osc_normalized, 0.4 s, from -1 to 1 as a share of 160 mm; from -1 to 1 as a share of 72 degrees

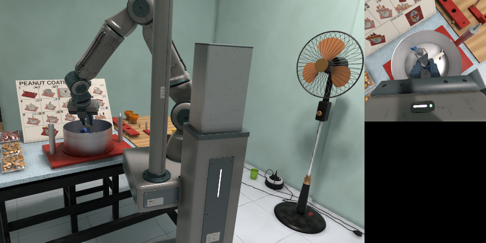R 349 340 135, 53 -15 -84, -27 -96 0, 21. Base. Camera -785 360 489, 89 -36 -29, -35 -93 7

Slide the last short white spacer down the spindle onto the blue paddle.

[-0.001, -0.001, -0.139, 0.000, 0.000, 0.000, 0.98, 0.000, 0.000, 0.000]
